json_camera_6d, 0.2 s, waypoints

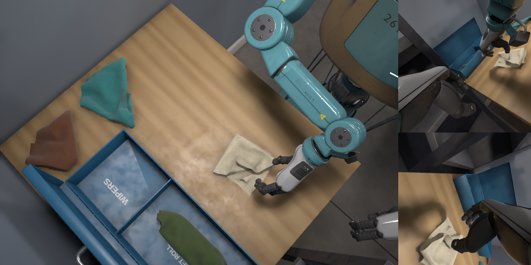R 177 102 835, -37 3 93, -56 79 -25, 51, tips 15 14 124, 21 80 125, 4 80 125. L 377 204 761, -22 23 95, 90 -33 29, 36, tips 15 -21 124, 21 -73 125, 4 -73 125. Base. Camera 1773, 1 -29 -96
{"right": {"position": [0.177, 0.102, 0.835], "rotation": [0.743, 0.607, 0.281, -0.556, 0.794, -0.245], "gripper": 0.051, "thumb": [0.015, 0.014, 0.124], "index": [0.021, 0.080, 0.125], "middle": [0.004, 0.080, 0.125]}, "left": {"position": [0.377, 0.204, 0.761], "rotation": [-0.377, -0.916, 0.137, 0.900, -0.328, 0.286], "gripper": 0.036, "thumb": [0.015, -0.021, 0.124], "index": [0.021, -0.073, 0.125], "middle": [0.004, -0.073, 0.125]}, "base": [0.000, 0.000, 0.000]}

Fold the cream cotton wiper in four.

{"right": {"position": [0.162, 0.094, 0.840], "rotation": [0.771, 0.599, 0.218, -0.549, 0.798, -0.248], "gripper": 0.045, "thumb": [0.015, 0.017, 0.124], "index": [0.021, 0.078, 0.125], "middle": [0.004, 0.079, 0.125]}, "left": {"position": [0.377, 0.203, 0.761], "rotation": [-0.378, -0.916, 0.137, 0.900, -0.328, 0.285], "gripper": 0.037, "thumb": [0.015, -0.021, 0.124], "index": [0.021, -0.073, 0.125], "middle": [0.004, -0.073, 0.125]}, "base": [0.000, 0.000, 0.000]}
